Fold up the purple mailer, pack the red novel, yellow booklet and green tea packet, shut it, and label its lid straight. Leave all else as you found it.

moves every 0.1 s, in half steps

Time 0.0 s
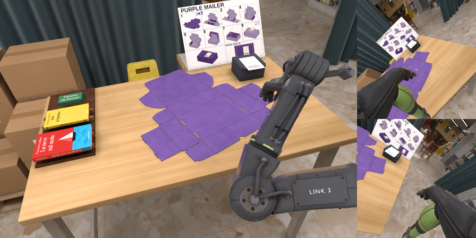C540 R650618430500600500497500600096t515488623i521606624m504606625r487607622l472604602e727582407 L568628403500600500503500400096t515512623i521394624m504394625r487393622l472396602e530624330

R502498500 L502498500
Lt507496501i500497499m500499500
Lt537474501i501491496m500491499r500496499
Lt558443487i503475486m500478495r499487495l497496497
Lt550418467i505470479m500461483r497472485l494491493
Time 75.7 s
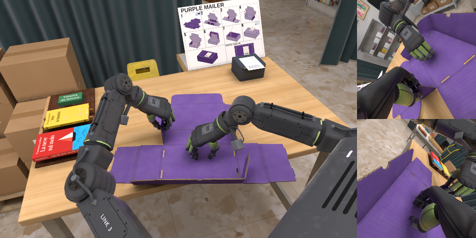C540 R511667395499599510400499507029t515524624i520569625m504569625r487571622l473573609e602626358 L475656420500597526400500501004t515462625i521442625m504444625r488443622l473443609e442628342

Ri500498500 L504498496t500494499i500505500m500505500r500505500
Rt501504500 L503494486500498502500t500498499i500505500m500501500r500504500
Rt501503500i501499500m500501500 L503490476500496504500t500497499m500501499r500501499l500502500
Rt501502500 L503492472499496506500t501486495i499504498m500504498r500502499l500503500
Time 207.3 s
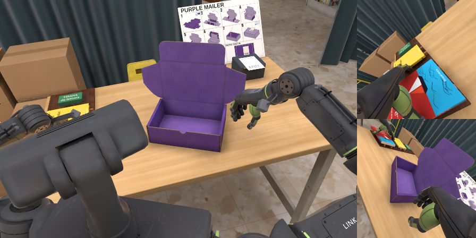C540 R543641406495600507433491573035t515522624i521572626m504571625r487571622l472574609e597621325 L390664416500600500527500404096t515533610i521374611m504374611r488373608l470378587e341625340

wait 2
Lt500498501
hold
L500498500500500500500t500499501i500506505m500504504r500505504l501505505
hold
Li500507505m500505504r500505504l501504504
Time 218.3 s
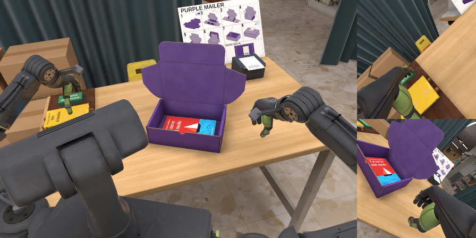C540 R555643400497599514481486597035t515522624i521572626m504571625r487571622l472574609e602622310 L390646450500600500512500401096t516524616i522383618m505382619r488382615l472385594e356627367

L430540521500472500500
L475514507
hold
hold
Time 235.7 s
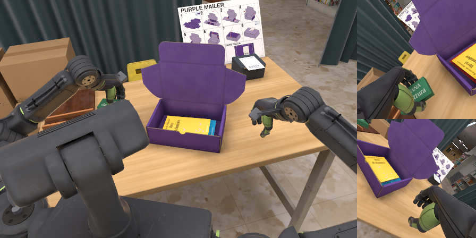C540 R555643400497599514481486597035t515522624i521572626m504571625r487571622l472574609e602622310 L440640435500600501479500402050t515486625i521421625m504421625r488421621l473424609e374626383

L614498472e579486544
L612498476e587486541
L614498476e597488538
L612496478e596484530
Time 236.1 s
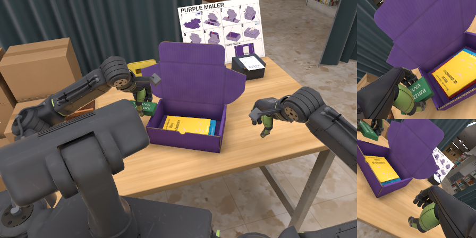C540 R555643400497599514481486597035t515522624i521572626m504571625r487571622l472574609e602621310 L466640430500600500477500403050t515486625i521421625m504421625r488421621l473424609e392623392

L613500480
L613506484
L612516490
L594520496
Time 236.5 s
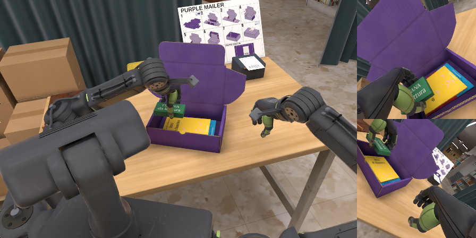C540 R555643400497599514481486597035t515522624i521572626m504571625r487571622l472574609e602622310 L490642427499600500477500403050t515486625i521421625m504421625r488421621l473424609e414621396

L548512499
L510502499
hold
hold
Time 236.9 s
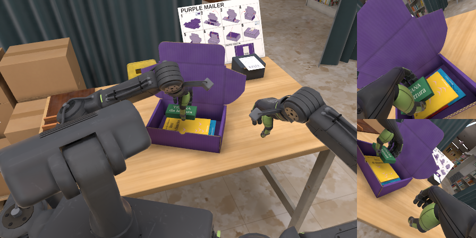C540 R555643400497599514481486597035t515522624i521572626m504571625r487571622l472574609e602622310 L497644427500600500477500403050t515486625i521421625m504421625r488421621l473424609e420621396

Lt500486498r499501500
hold
L496498500
hold
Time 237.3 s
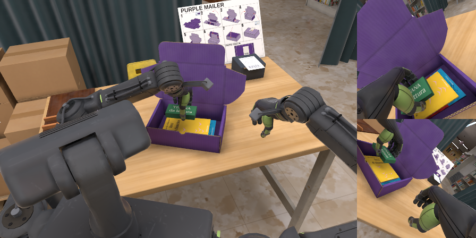C540 R555643400497599514481486597035t515522624i521572626m504571625r487571622l472574609e602622310 L497644428500600500476500403050t515486625i521421625m504421625r487421621l473424609e420621396

hold
hold
L507504505
L515512512
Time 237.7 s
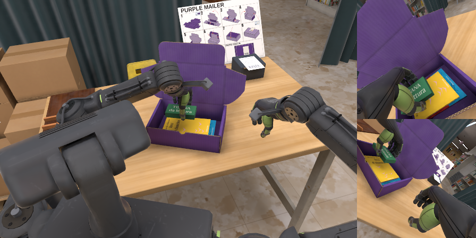C540 R555643400497599514481486597035t515522624i521572626m504571625r487571622l472574609e602622310 L497645428500600500477500403050t515486625i521421625m504421625r487421621l473424609e420621396

L515526510
L507536505
L500546500
L498552496
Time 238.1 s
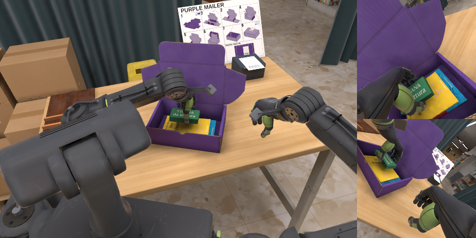C540 R555643400497599514481486597035t515522624i521572626m504571625r487571622l472574609e602622310 L500653430499600500476500403050t515486625i521421625m504421625r487421621l473424609e421626396

L498544496500500498500
L498530496e490514499
L498514498
hold
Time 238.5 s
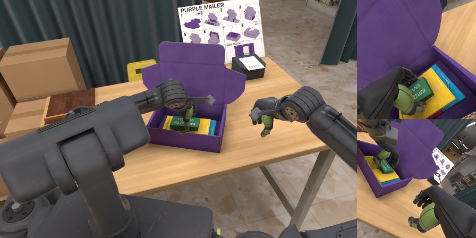C540 R555642400497599514481486597035t515522624i521572626m504571625r487571622l472574609e602620310 L500660429500600500476500403050t515486625i521421625m504421625r487421621l473424609e420629396

L498502498
hold
Lt500490499i500506500m500503500
L498498498t500497500i500502500m500501500r500501500
L498494498t500501500i500499500m500499500r500499500l500499500
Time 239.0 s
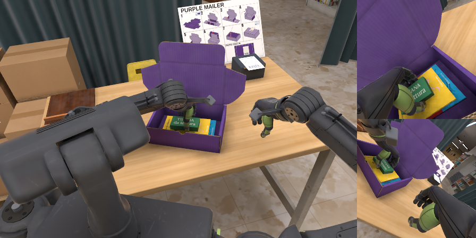C540 R555643400497599514481486597035t515522624i521572626m504571625r487571622l472574609e602620310 L499660429500600500476500403051t515487625i521420625m504421626r487421621l473424609e420629396

L498484498t500503500i500497500m500497500r500496500l500496500
L498476498t500504500i500495500m500495500r500494500l500494500
L498480498t500509500i500491500m500491500r500491500l500489500
Lt500507500i500494500m500493500
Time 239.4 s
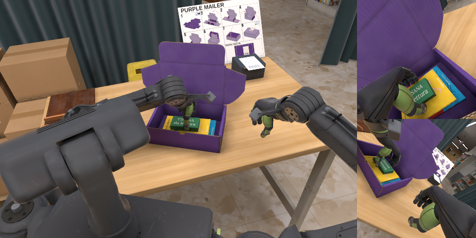C540 R555643400497599514481486597035t515522624i521572626m504571625r487571622l472574609e602620310 L500657429500600500476500403065t515494625i521413626m504413626r487413621l472414610e420628396

Lt500504500m500496500
Lr501499500l500497499
R498496498 L498496498t500499500
R498490498e500492500 L498490498e500492500
R498478498e500480500 L498478498e500480500
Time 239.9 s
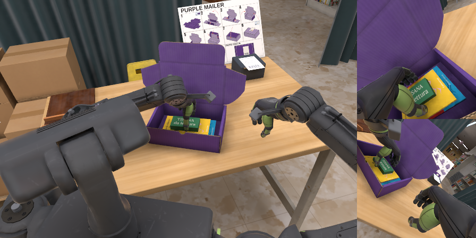C540 R555642400497599514481486597035t515522624i521572626m504571625r487571622l472574609e602620310 L500656429500600500476500403068t515495625i521412626m504411626r488411621l473409609e420627396

R498466498e500468500 L498466498e500466500
R498456498e500458502 L496456498e500456500
R498446498e500452502 L496446498e502450500
R498440498e498450504 L498440498e504448500
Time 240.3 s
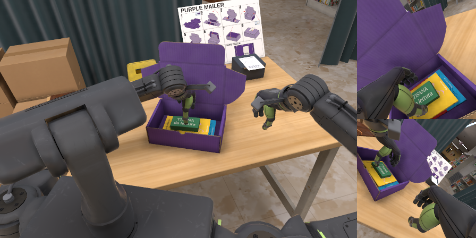C540 R555633400497599514481486597035t515522624i521572626m504571625r487571622l472574609e602611310 L499647429500600500476500403068t515495625i521412626m504411626r488411621l472409609e420618396

R498442498e498452504 L498444500e504450500
R498448500e500452502 L498448500e502452500
R498454500e500454500 L498454498e502456500
R498454498e500456500 L498454498e502456500
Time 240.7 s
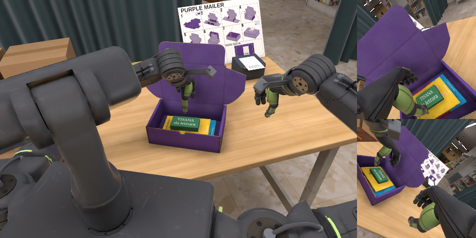C540 R555622400497599514481486597035t515522624i521572626m504571625r487571622l472574609e602601310 L499636429500600500476500403068t515495625i521412626m504411626r488411621l472409609e420608396

R498452496e500456500 L498454498e502456500
R498452498e500454500 L498452498e502454500
R498456498e500454500 L498454498e502456500
R498454498e500454500 L498454498e502456500
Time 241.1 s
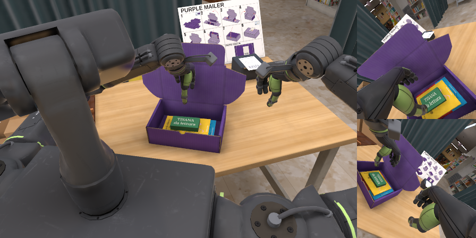C540 R555612400497599514481486597035t515522624i521572626m504571625r487571622l472574609e602591310 L499626429500600500476500403068t515495625i521412626m504411626r488411621l472409609e420598396

R498456498e500456500 L498458498e500456500
R496466498e500462498 L498468498e498462498
R496482498e500480500 L498482498
R498494498e500490498
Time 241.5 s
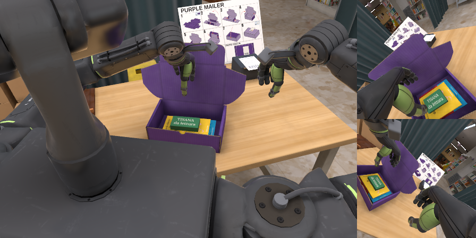C540 R555606400497599514481486597035t515522624i521572626m504571625r487571622l472574609e602583310 L500620430500600500476500403068t515495625i521412626m504411626r488411621l472409609e420590396

hold
hold
L496496498
hold
Rt500499500i500503500m500501500
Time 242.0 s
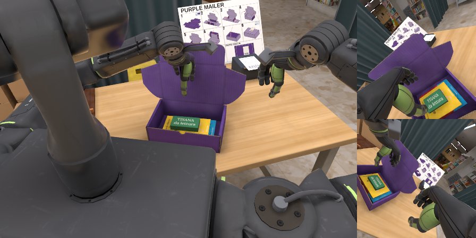C540 R555606400497599514481486597035t515522624i521572626m504571625r487571622l472574609e602583310 L499620429500600500476500403068t515495625i521412626m504411626r488411621l472409609e420591396

Rt499486501i500518499m500511500r500505500l500501500
Rt499465498i500539493m499529498r500517500l499511499
Rt500451487i500546486m500545490r500537495l498529493
Rt499460483i500538483m500541486r500546488l495540483
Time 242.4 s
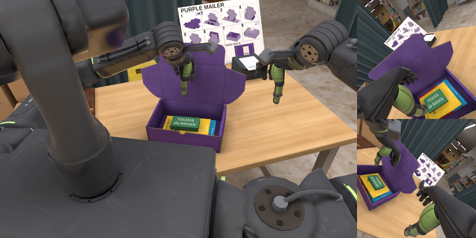C540 R555606400497599514481486597096t515489623i521608620m504600623r487590622l471587608e602583310 L499620429500600500476500403068t515495625i521412626m504411626r488411621l472409609e420591396

Rt498476485m500530485r500540483l497536478
Rt501490492i500509494m500515491l500521483
Rt501496496i500503498l501510489
Rr500503498
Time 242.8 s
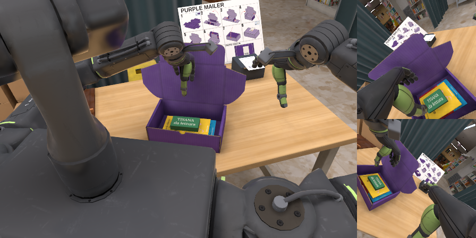C540 R555606400497599514481486597096t515465608i521629608m504629609r487630605l469623586e602583310 L499620429500600500476500403068t515495625i521412626m504411626r488411621l472409609e420591396

R482512502510504501500 L497492494510504497500
R457536511529508505500 L495482488525510491500
R435554515541510508500 L490474485535512488500
R431558513543510510500 L490472485535514486500
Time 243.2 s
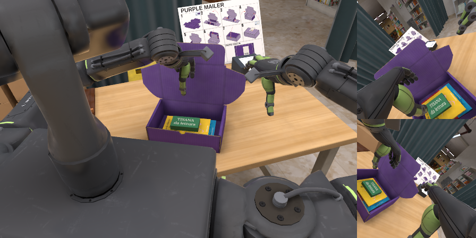C540 R548613403495595531486469594096t515464607i521630607m504630609r487631605l469624584e603587308 L499617428505599515471516406068t515495625i521412626m504411626r488411621l472409609e415591396

R433556513543510510500e494562515 L492476485535514486500
R435552515541508508500l500501499e487582528 L495476488533512488500
R422550526535508506500e470600557 L498460500525510491500
R408546540527506505500e450604584 L501438514517508494500
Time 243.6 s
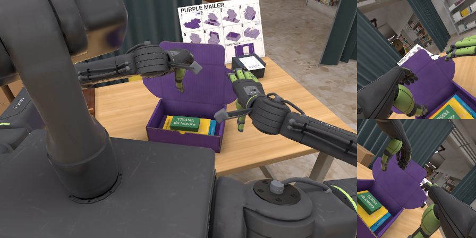C540 R533625408493582556494443582096t515464607i521630607m504630609r487631605l469625584e600603315 L499610427515592536465539415068t515495625i521412626m504411626r488411621l472409609e409592396

R399538551514504503500e434588601 L505418528510504497500
R397534555e428566602 L508416537
R410528558e427548590 L520438552
R428530558e433534571 L531470565
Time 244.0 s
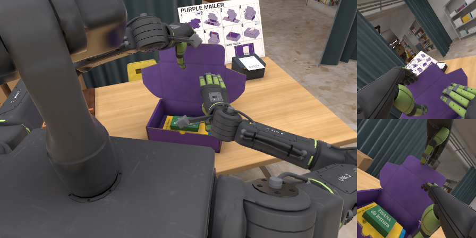C540 R512633420492578561496438579096t515464607i521630607m504630609r487631605l469625583e585619335 L501595436517590540464543417068t515495625i521412626m504411626r488411621l472409609e412584396

R449536550 L528504553
R466538536502500500500 L515526531
R484544516 L505542512502500498500
R494546503 L500546498e492524501
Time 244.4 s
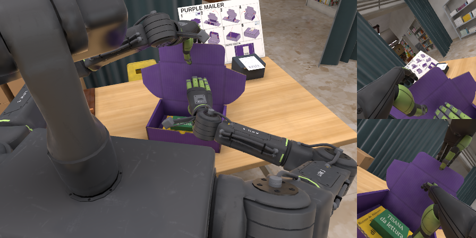C540 R504642428493578562496438578096t515464607i521630607m504630609r487631605l469625583e576625342 L505599445517590540464544418068t515495625i521412626m504411626r488411621l472409609e415587396

R500532496 L493530475500500500500
L485510453498500500500
R500498498 L484500441496500500500
L482500440496500502500
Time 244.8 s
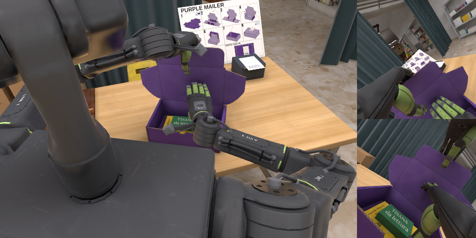C540 R504646428493578562496438578096t515464607i521630607m504630609r488630605l469625583e575628340 L503604437517590539464543417069t515495625i521411625m504411626r488411621l472409609e412589396

L484500439496500502500
Rr499501499 L484500439496500502500i500502500
Rr498503498 L486510441492500503500
Rt503496497r497505497 L486520445488500505500i500506500m500502499e496502500
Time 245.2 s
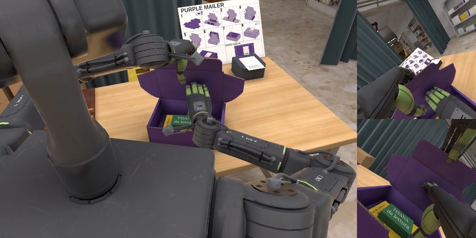C540 R504646427493577563496437577096t513468609i521630607m504629609r490626607l469625583e575628340 L500605425516592536464539415072t515495625i521407625m504409626r488411621l472409609e411589396

Rt504494495m500501499r496507497 L489534455481502510500i500508500m500504499e502502500
Rt504493494m500502499r495508496 L492546467473502513500i500509501e506506499
Rm500503499r495509495 L497556486467502515500i500510501m500506500
Rt504492493r494510494 L500556502469500515500
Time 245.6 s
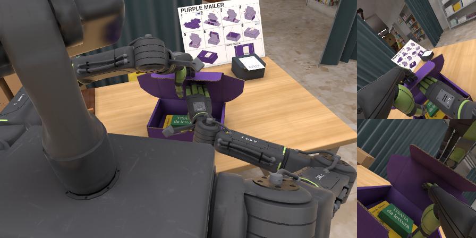C540 R504646427493577563496436577096t514467609i521630607m504629609r490626607l469625583e575627339 L499613418509598520461522410070t515495625i521411625m504407625r488411621l472409609e412590396

Rt504492493r493511493 L500514496490500505500i500506500m500508500
Rt504492493r494509494 L494458483517500492500i500498500
Rt503493494m500499500 L492424477529500487500i500496500
R499490492r500500501 L486422477527500489500i500496500m500499501
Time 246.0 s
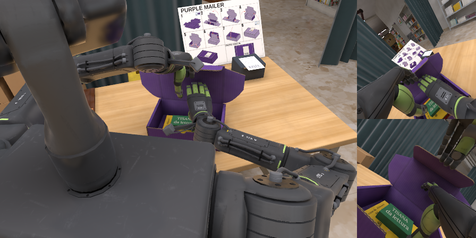C540 R504646428493578562496437578096t517463605i521630607m504631608r484637600l469625583e575627340 L498608416511596526462528412065t515495625i521414626m504415625r488411621l472409609e412588396

R508458479t500496496r503495503e521484504 L444448488515500492500m500497501e445480494
R524422459r504495504e540464496 L393482499506500497500i500499500m500497500e389500481
R551426434t499496497r503496502e562456459 L362502504e360516465
R576448420498500502500t498499499e580452419 L362502504498500498500e356516449
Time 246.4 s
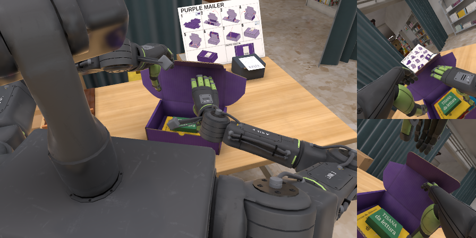C540 R510634420493578562496437578096t517462605i521630607m504630608r487632604l469625583e583621336 L480602415514593533463536414067t515495625i521412626m504412625r488411621l473409609e392587392

R577470434492504521500t498500501e569460414 L386508510489496487500e371524439
R560476461483508544500t498501501 L419510519479490472500e395530439
R545480485476510561500 L451514527467486457500e424536446
R536484498471512571500 L472518535458482444500e438534450
